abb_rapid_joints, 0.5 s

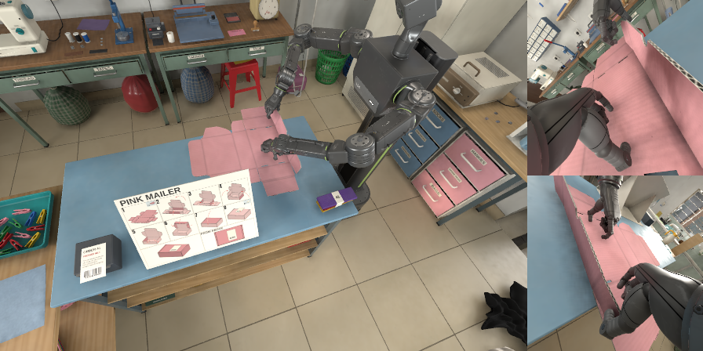R joints 64 58 -84 116 51 -50 34, 484 -167 859, -1 -1 -100, 84 53 -1, 25, tips 13 13 91, 13 65 91, 5 36 62, -8 34 56, -18 33 50. L joints 83 25 -110 73 118 -35 -46, 565 39 827, 1 0 -100, -25 97 0, 39, tips 12 -3 96, 12 -73 97, 6 -37 62, -9 -34 56, -18 -33 50. Torso joints 707. Base. Camera 870 713 1777, -21 -50 -84, -95 30 6
T_ROB_R: MoveAbsJ [64.0,58.4,-83.8,115.9,51.0,-50.0,34.3], vmax, fine, tool0;
T_ROB_R: g_MoveTo 24.8;
T_ROB_R: Set_thumb [13.3,13.4,90.7];
T_ROB_R: Set_index [13.2,65.5,91.5];
T_ROB_R: Set_middle [5.5,36.3,62.4];
T_ROB_R: Set_ring [-8.3,33.9,55.7];
T_ROB_R: Set_little [-17.9,33.1,50.2];
T_ROB_L: MoveAbsJ [82.7,25.3,-110.0,72.7,118.5,-35.2,-45.6], vmax, fine, tool0;
T_ROB_L: g_MoveTo 38.7;
T_ROB_L: Set_thumb [12.2,-3.3,95.7];
T_ROB_L: Set_index [12.4,-72.8,96.6];
T_ROB_L: Set_middle [5.5,-36.5,62.4];
T_ROB_L: Set_ring [-8.7,-33.5,55.6];
T_ROB_L: Set_little [-18.4,-32.8,50.1];
Set_torso [706.6];
Set_base [0.0,0.0,0.0];

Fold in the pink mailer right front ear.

T_ROB_R: MoveAbsJ [72.9,48.0,-86.9,98.8,80.1,-49.0,-4.9], vmax, fine, tool0;
T_ROB_R: g_MoveTo 24.4;
T_ROB_R: Set_thumb [13.0,13.6,90.6];
T_ROB_R: Set_index [12.8,65.6,91.4];
T_ROB_R: Set_middle [5.5,36.3,61.8];
T_ROB_R: Set_ring [-8.3,33.9,55.8];
T_ROB_R: Set_little [-17.6,33.4,49.9];
T_ROB_L: MoveAbsJ [81.1,24.6,-109.8,70.8,118.9,-35.4,-47.1], vmax, fine, tool0;
T_ROB_L: g_MoveTo 37.8;
T_ROB_L: Set_thumb [12.4,-5.7,98.2];
T_ROB_L: Set_index [12.3,-76.7,98.7];
T_ROB_L: Set_middle [5.5,-36.6,61.8];
T_ROB_L: Set_little [-18.1,-32.7,50.1];
Set_torso [704.5];
